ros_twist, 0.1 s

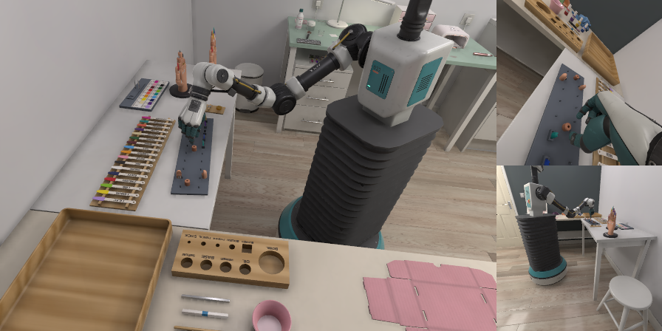R 652 -262 845, 7 -8 -99, 72 69 0, 15, tips 15 25 124, 15 68 125, 6 43 74, -10 40 66, -22 39 60. Base. Camera 1004 558 1516, -44 -60 -66, -85 53 8

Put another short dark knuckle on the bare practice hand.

twist: {linear: {x: 0.005, y: 0.000, z: -0.011}, angular: {x: 0.21, y: 0.13, z: -0.18}}
gripper: {position: 0.015}
thumb: {thumb_x: 0.000, thumb_y: 0.000, thumb_z: 0.000}
index: {index_x: 0.000, index_y: 0.000, index_z: 0.000}
middle: {middle_x: 0.000, middle_y: 0.000, middle_z: 0.000}
ring: {ring_x: 0.000, ring_y: 0.000, ring_z: 0.000}
little: {little_x: 0.000, little_y: 0.000, little_z: 0.000}
cmd_vel: {linear: {x: 0.000, y: 0.000}, angular: {z: 0.00}}
